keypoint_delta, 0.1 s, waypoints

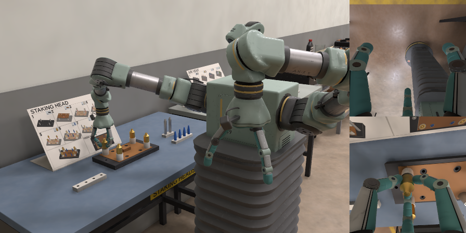R -342 620 1575, 0 100 0, 96 0 27, 23, tips 0 -21 145, 16 10 145, -16 9 144. L 149 332 721, 0 100 0, -99 0 14, 142, tips 0 82 147, 71 -41 147, -71 -41 147. Base. Camera 698, -1 30 95, 100 2 0

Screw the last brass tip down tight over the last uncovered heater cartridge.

R499500500516500503483500497t500514493i481488488m519490489 L500500499500500501500499502 B500500500
